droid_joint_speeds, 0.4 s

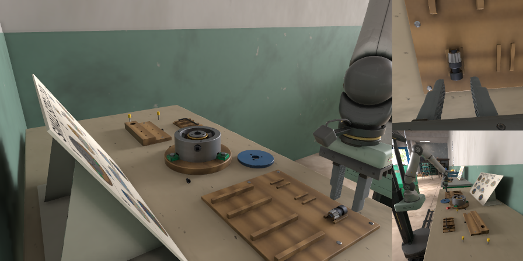R joints -2 17 17 120 -8 43 24, 439 122 41, 0 0 -100, 0 -100 0, 34. Torso joints 450. Camera 905 367 348, -47 -82 -35, -86 50 -2

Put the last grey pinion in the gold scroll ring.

[-0.02, 0.06, -0.02, 0.02, -0.03, -0.08, 0.03, 0.69, 0.000]
